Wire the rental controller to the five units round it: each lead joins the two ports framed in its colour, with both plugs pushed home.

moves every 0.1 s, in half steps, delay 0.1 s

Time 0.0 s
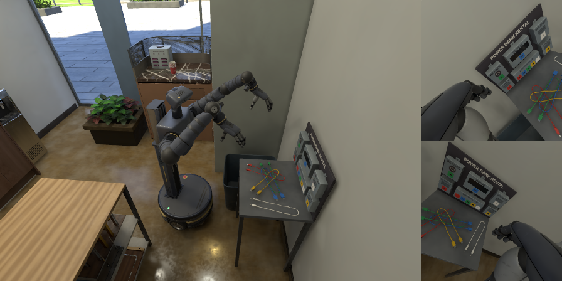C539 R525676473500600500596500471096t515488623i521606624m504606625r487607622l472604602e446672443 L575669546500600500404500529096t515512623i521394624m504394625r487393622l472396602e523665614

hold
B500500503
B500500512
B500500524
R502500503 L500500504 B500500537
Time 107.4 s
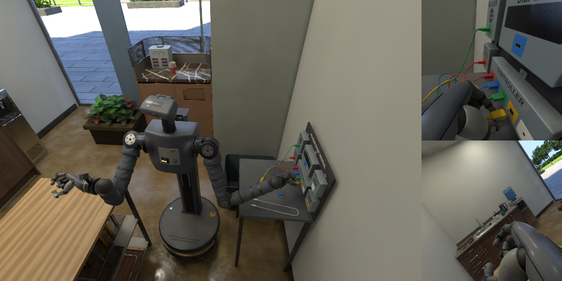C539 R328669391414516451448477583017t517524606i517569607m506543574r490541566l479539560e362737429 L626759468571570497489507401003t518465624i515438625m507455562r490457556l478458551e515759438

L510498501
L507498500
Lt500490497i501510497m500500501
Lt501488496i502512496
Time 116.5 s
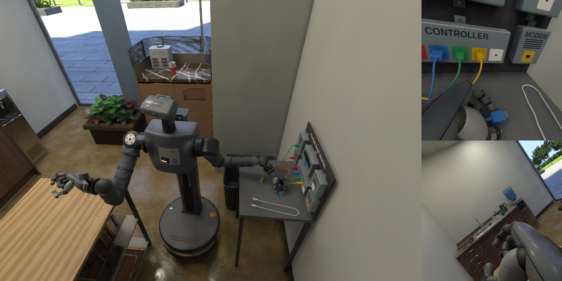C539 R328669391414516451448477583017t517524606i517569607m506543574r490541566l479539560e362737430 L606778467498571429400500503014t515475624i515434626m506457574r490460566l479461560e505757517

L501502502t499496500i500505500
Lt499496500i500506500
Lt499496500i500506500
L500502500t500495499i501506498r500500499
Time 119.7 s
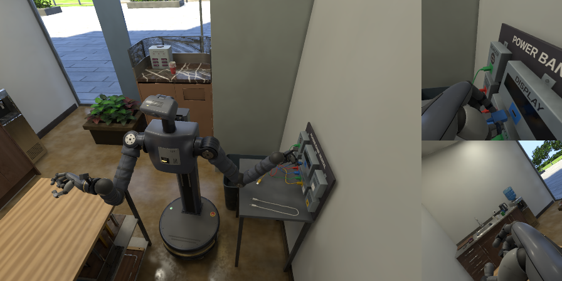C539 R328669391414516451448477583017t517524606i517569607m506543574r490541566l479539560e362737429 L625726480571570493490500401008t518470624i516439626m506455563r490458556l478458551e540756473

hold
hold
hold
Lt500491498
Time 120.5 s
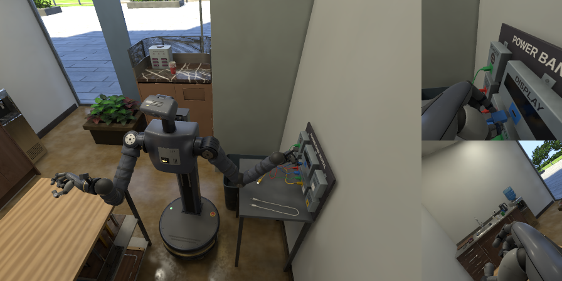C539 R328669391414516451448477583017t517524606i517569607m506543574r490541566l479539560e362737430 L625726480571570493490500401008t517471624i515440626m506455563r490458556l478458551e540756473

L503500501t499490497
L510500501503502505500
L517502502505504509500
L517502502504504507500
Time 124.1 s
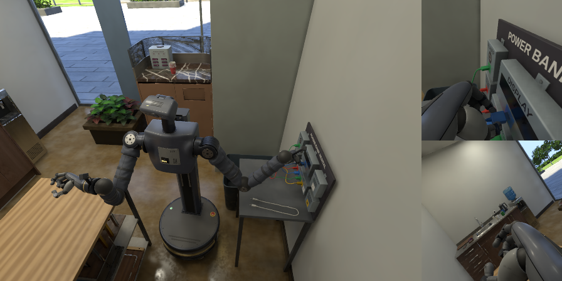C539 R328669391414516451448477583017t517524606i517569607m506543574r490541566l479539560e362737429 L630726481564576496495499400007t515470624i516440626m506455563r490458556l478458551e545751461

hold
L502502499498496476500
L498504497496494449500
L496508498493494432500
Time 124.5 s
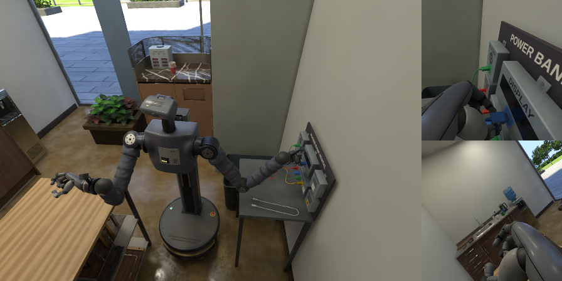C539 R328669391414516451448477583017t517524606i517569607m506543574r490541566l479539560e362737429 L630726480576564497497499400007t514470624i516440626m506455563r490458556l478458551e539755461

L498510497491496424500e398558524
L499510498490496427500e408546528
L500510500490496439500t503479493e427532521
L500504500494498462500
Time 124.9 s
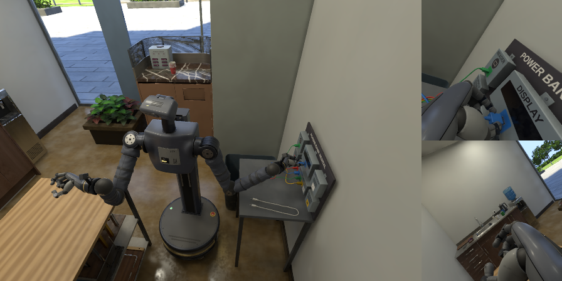C539 R328669391414516451448477583017t517524606i517569607m506543574r490541566l479539560e362737429 L630726480598520497499494400007t514470624i516440626m506455563r490458556l478458551e520765465

hold
L502498499
hold
Lt504479493i504523491m499502502
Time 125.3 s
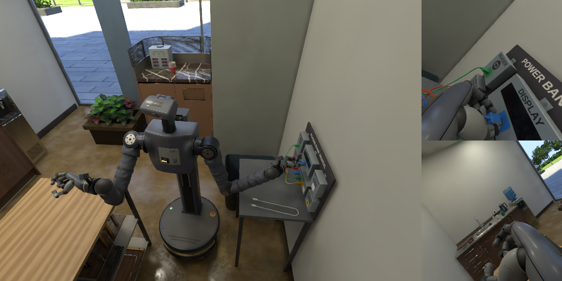C539 R328669391414516451448477583017t517524606i517569607m506543574r490541566l479539560e362737429 L630726480599514497498493400007t513470624i516440626m506455563r490458556l478458551e518766465

Lm500500504
Lt505479493m500500504
Lm500500505
Lm500500505
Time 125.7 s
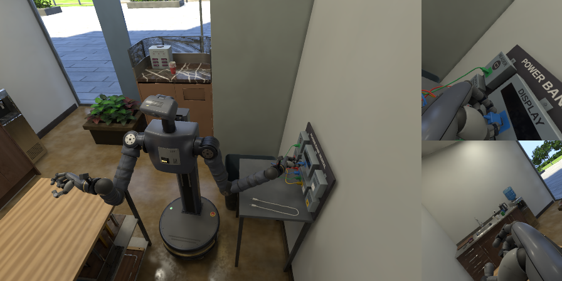C539 R328669391414516451448477583017t517524606i517569607m506543574r490541566l479539560e362737429 L630726480599514497498493400006t511470624i516440626m506456567r490458556l478458551e518766465

Lm500500505
Lm500500504
Li503522491m500501503
hold
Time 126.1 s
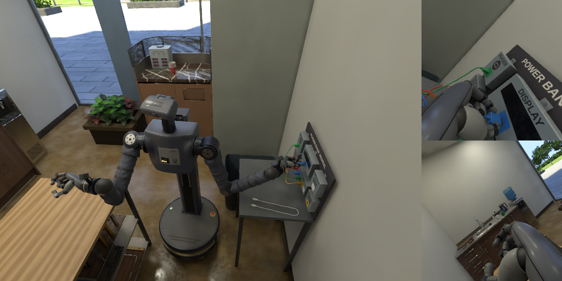C539 R328669391414516451448477583017t517524606i517569607m506543574r490541566l479539560e362737429 L630726480599514497498493400006t511470624i516440626m506457573r490458556l478458551e518766465

hold
L506498499m500503506
L508496498497500499500
L510498497m500502506
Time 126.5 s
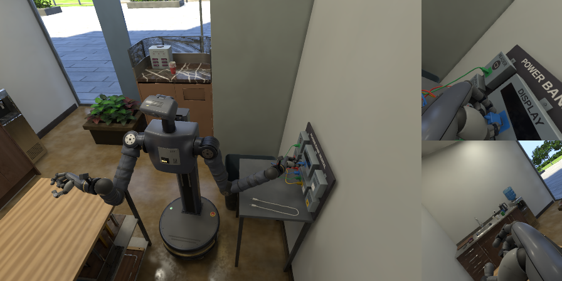C539 R327669391414516451448477583017t517524606i517569607m506543574r490541566l479539560e362737429 L630726480599514498499492400005t511470624i515440626m506460577r490458556l478458551e518766465

L514498496m499502506
Lm499501507
Lm500501507
hold
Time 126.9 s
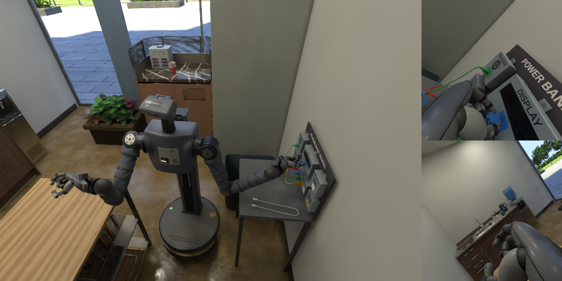C539 R327669391414516451448477583017t517524606i517569607m506543574r490541566l479539560e362737429 L630726480599514498499492400003t511469624i516440626m506463582r490458556l478458551e519765464

hold
L515502498497500499500
L520502498493500500500
L525502495
L529504495
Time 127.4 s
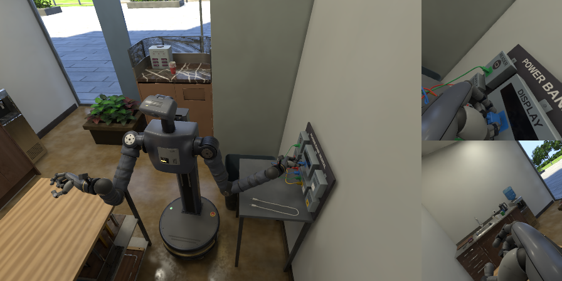C539 R327669391414517451448477583017t517524606i517569607m506543574r490541566l479539560e362737429 L631726480599514498499489401003t512469624i516440626m506463582r490458556l478458551e520765463

L532506495
L530504496
L532504495
hold
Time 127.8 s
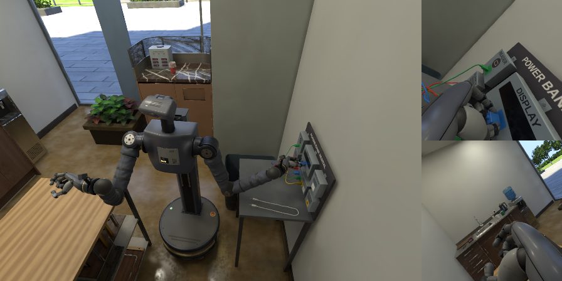C539 R326670391414517451448478583017t517524606i517569607m506543574r490541566l479539560e362737429 L632726480599514498499489401003t512469624i516440626m507463582r490458556l478458551e521764462

hold
L515502498t504496500i501506499m500493492r500502510l501502508
L500500500t504490498i501511496m500495491r500502507l501502506
L500500500t505485496i503517494m500498492r500500502l500500502e497502506
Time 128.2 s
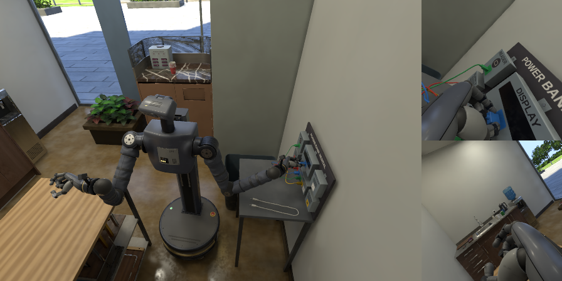C539 R327669391414517451448477583017t517524606i517569607m506543574r490541566l479539560e362737429 L632726480599514497499489401006t512470624i516439626m507459576r490459561l479460555e520765462

L498500501m500500497r500500497l500500498
L498498501m500500497r500500497l501500498
Lt504486497i502514495m500500497r500499497l501499498
Lt504485496i502515494m500500497r500499497l500499498
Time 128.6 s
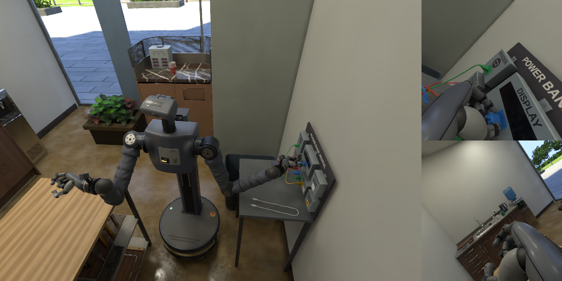C539 R328669391414516451448477583017t517524606i517569607m506543574r490541566l479539560e362737429 L632726480599514497499489401006t512470624i517440626m507458571r490459560l479460555e520765463

Lt504484496i502516494m500500497l500500498
Lm500500497r500499498l500500498
Lm500500497l500499498
hold
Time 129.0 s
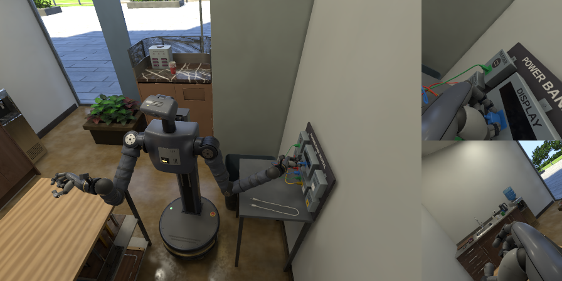C539 R328669391414516451448477583017t517524606i517569607m506543574r490541566l479539560e362737429 L632726480599514497499489401006t512470624i517440626m507458566r490458557l478458551e520765463

Lt504486496i501513495l500500501
L498498501t503494498i500504498m500500502r500501504
L479490500t503502500i499495500m500498505r500503505l501502504
L453480502t503504500i499492500m500499505r500502507l501502507
L423470503t502505501i499492500m500500504e459512501
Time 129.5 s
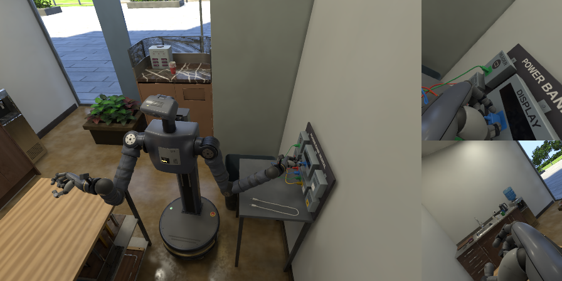C539 R328669391414516451448477583017t517524606i517569607m506543574r490541566l479539560e362737429 L628724480599514497499489401010t515472624i516435625m507457570r490460562l479461556e518766463

L407464503i499496500m500500502r500499504e450514501
L426472504t500501500i500499500m499500502r500500502e461510500
L466488501l500500501
Lm500499502
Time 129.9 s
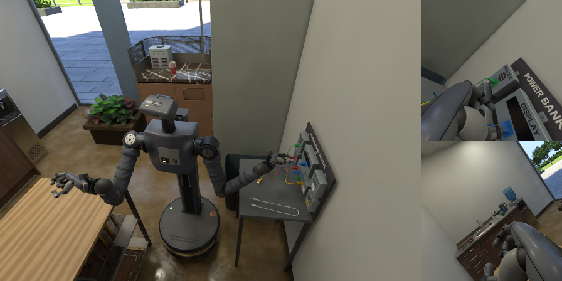C539 R327669391414516451448477583017t517524606i517569607m506543574r490541566l479539560e362737429 L613718480599514497499489401015t515475624i515431626m506457573r490460566l479461559e510768463

hold
hold
Lt500502500i500498500
Lt499510502i499488502
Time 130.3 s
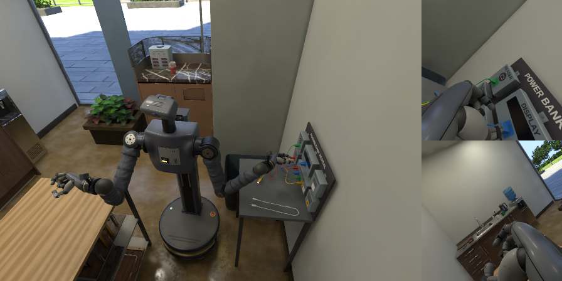C539 R328669391414516451448477583017t517524606i517569607m506543574r490541566l479539560e362737429 L613718480599514497499489401016t515475624i515431626m507456574r490460566l479461560e510768463

Lt499523502i499475501
Lt500531499i500470498
Lt501527497i501477496
hold
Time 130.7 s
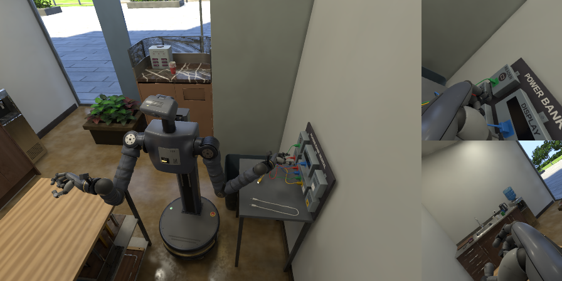C539 R328669391414516451448477583017t517524606i517569607m506543574r490541566l479539560e362737429 L613718480599514497499489401063t515506625i515399625m507456574r490460566l479461560e510768463

hold
hold
hold
L491504496500516504500t500492502i500509502
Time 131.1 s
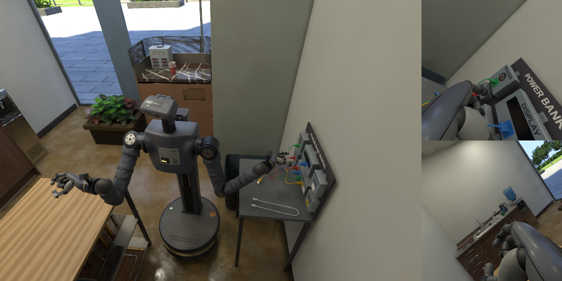C539 R328669391414516451448477583017t517524606i517569607m506543574r490541566l479539560e362737429 L613718480599514497499489401072t515512623i515395624m507456574r490460566l479461560e510768463

L482508489501534509500t500484501i500518498
L478508482503548512500t500485499i500516496e474508580
L478508474505558513500t500490495i500513487e479502604
L478510469508564514500t500491490i501512485e482494621
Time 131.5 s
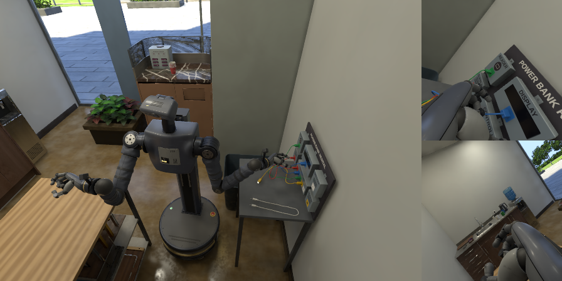C539 R328669391414516451448477583017t517524606i517569607m506543574r490541566l479539560e362737429 L609721475592522466468489406044t516495623i515415619m507456574r490460566l479461560e505769478

L477514467509568516500t500489485i501511489e485484629
L475516468511570515500t500489487i501509495e486470635
L474520471514568513500t501489492i500503499e485466615
L474524476516568512500t499500499i500501499e488472576
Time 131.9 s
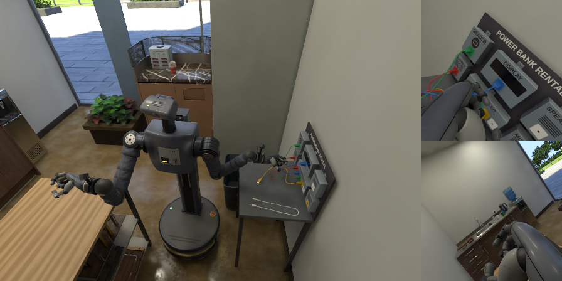C539 R328669391414516451448477583017t517524606i517569607m506543574r490541566l479539560e362737429 L603725467563535430428491431024t516481607i517428608m507456574r490460566l479461560e501764504

L474526478515568510500t500498499i501505499m500500498r500500499l500500499e498482540
L475526480516568507500i500501500m499500500r500500501l501500500e511490519
L475528480516568504500t501496498i501503499m500500499r500500499l500500499e523488519
L472528479517570502500t501498500i500499501m500500501r500500501l500500501e526476538
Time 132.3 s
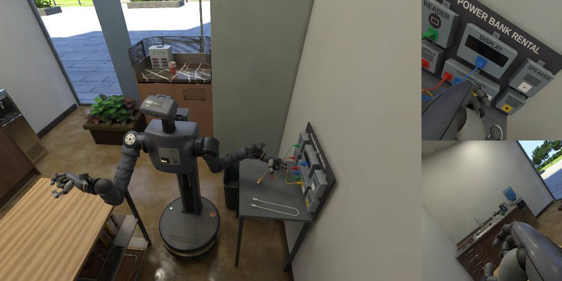C539 R328669391414516451448477583017t517524606i517569607m506543574r490541566l479539560e362737429 L596731462521547414404492473021t516479606i517430607m506456573r490460566l479461559e503761510

L473530481516570500500t500499500i500501500r500499500l500500499e531468549
L473532481517568497500t500499500i499499501r500500501l500500501e537468543
L473534481517568497500e542470533
L473534481518568494500e548472523
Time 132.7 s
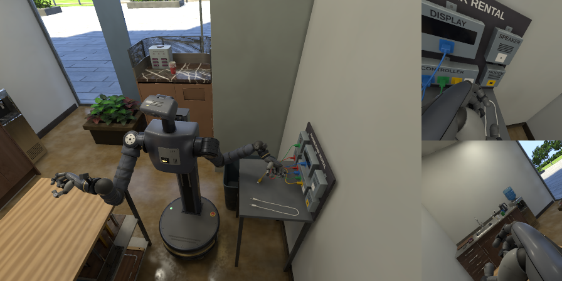C539 R328669391414516451448477583017t517524606i517569607m506543574r490541566l479539560e362737429 L588738458478557421403493522019t516477606i517430608m506456574r490460566l478461560e510754519

L471534482516568491500e549474513
L471536482515568489500e550478506
L472536484514566488500
L472538484510566485500e550474506
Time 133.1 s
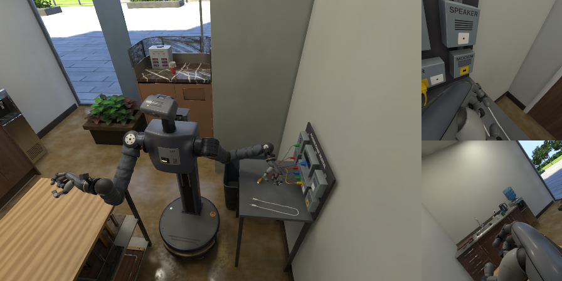C539 R328669391414516451448477583017t517524606i517569607m506543574r490541566l479539560e362737430 L581746455449568447425495565019t516477606i517430608m506456574r490460567l478461560e521749521

L472540484510568485500e549472504
L473540485507568484500
L473542485504566484500
L476544486503566482500
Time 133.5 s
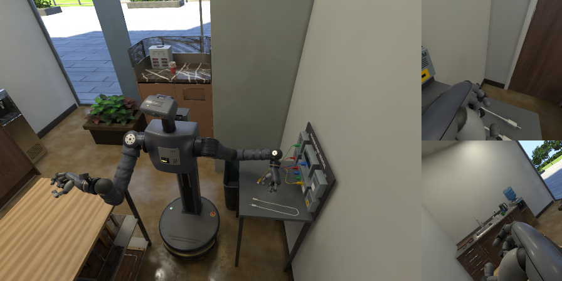C539 R328669391414516451448477583017t517524606i517569607m506543574r490541566l479539560e362737430 L574755453439576479465497594019t516477606i517430608m506456574r490460567l478461560e531745520

L477544488501566481500e546470496
L481544490499564482500e545470497
L484542493498558485500e536482486
L490534494496546489500e527490480
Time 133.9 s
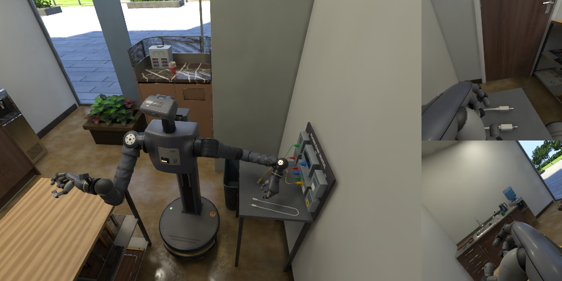C539 R328669391414516451448477583017t517524606i517569607m506543574r490541566l479539560e362737429 L570765452445584507511499599019t516477606i517430608m506456574r490460567l478461560e540740517

L495526496495536491500e522486490
L497514499497520495500e515488498
hold
hold
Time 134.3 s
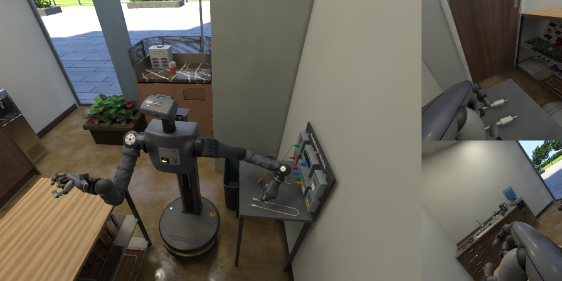C539 R328669391414516451448477583017t517524606i517569607m506543574r490541566l479539560e362737429 L570769452451586514528500596019t516477606i517430608m506456574r490460567l478461560e543738516

L500500500
L498504501t501496500i501504500
L488528503501500502500i501505500
L476550507t501496500i501505500
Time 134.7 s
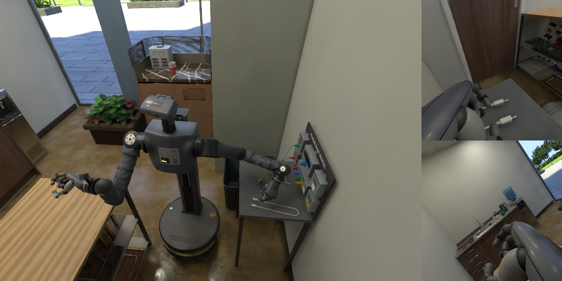C539 R328669391414516451448477583017t517524606i517569607m506543574r490541566l479539560e362737429 L569771452450586514528500596015t517475606i517433608m506456574r490460567l478461560e542739516

L474556508501500502500t500497500i500505500
L480548505i500505500
L490532503t500498500i500505500
L497518502t500497500i500505500
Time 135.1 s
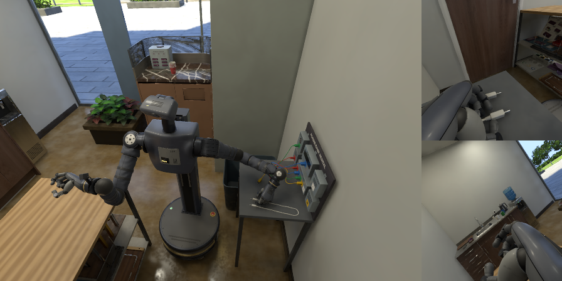C539 R328669391414516451448477583017t517524606i517569607m506543574r490541566l479539560e362737429 L565781453449585515528500596009t517471606i518439608m506456574r490460567l478461560e538742517

L500508500t501496500i501505500
Lt500496500i501505500
Lt500496500i501505500
Lt500497500i500503500
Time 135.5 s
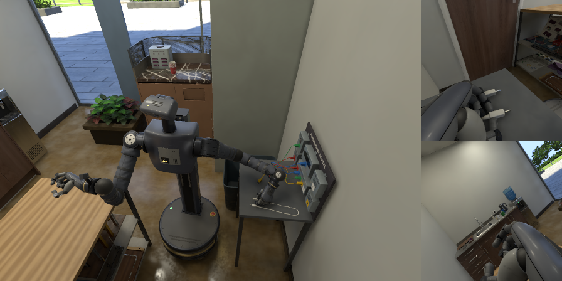C539 R328669391414516451448477583017t517524606i517569607m506543574r490541566l479539560e362737429 L565782453450585515528500596002t518467607i519444609m506456574r490460567l478461560e538742517

Lt500498499i500503498r500500499l501500499
Lt501493496i502508495m500500497r500500497l501500497
Lt501489494i502512493
Lt501492496i501509495m500500497r500500497l501500497
Lt500496498i498506497m500500497r500500497l501500497
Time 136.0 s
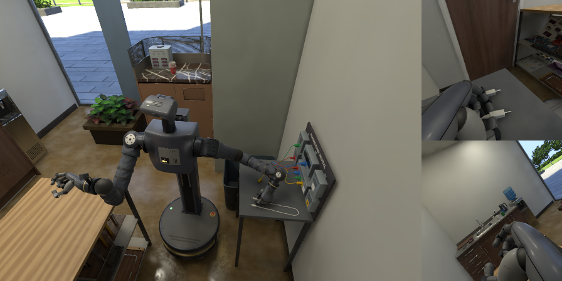C539 R328669391414516451448477583017t517524606i517569607m506543574r490541566l479539560e362737429 L565782453450585515528500596000t518466606i522445608m506456571r490460564l479461557e538742517

Lm500500497r500500497
Lm500500497r500500497l500500498
Lm500500497r500500497l500500498
L501488502500494500500
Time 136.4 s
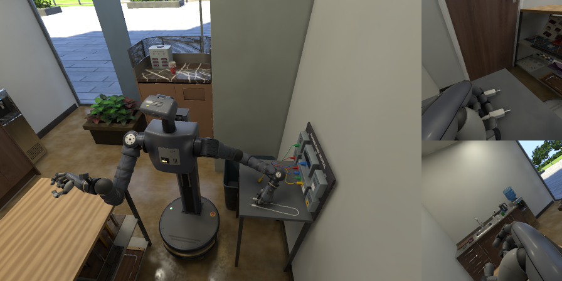C539 R328669391414516451448477583017t517524606i517569607m506543574r490541566l479539560e362737429 L565782453450585515528500596001t518466606i518444609m506456568r491460560l479461554e538742517

L504470502498484501500m500500497r500499498l500499498
L507462505496470500500
L508462507496456500500
L512464509496448500500m500499498r499499499l500499499
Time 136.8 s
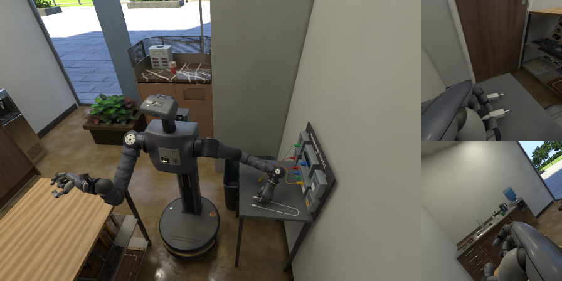C539 R328669391414516451448477583017t517524606i517569607m506543574r490541566l479539560e362737429 L566776453448585505512502599001t518466606i518444609m507456564r491460558l479460552e532743521

L515466510493444500500
L519470510493444500500
L522472510495444499500i502507496r500499499l500499499
L527476510495444499500
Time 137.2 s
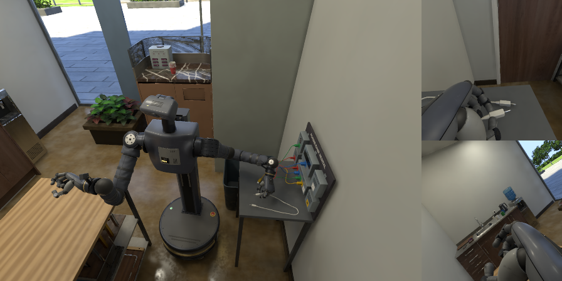C539 R328669391414516451448477583017t517524606i517569607m506543574r490541566l479539560e362737429 L570769454451585480471506596001t517466606i518444609m507455563r490459557l478459551e520745526

L527478510494444497500
L527482510495446496500t499496498r500499499
L528484509495446496500
L531486510495444496500
